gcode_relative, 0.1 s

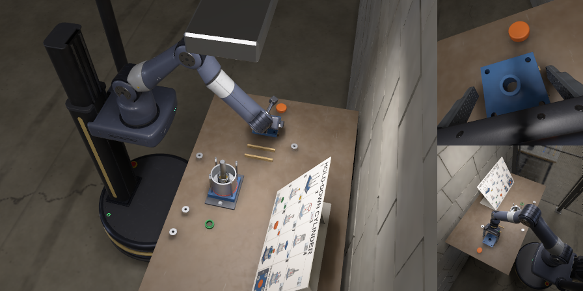R 567 88 53, -1 67 -74, 100 1 -1, 110. Base. Camera 755 -1036 1345, -21 58 -78, 96 27 -5

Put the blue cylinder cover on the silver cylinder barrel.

G91 G1 X0.3 Y-0.6 Z-5.7
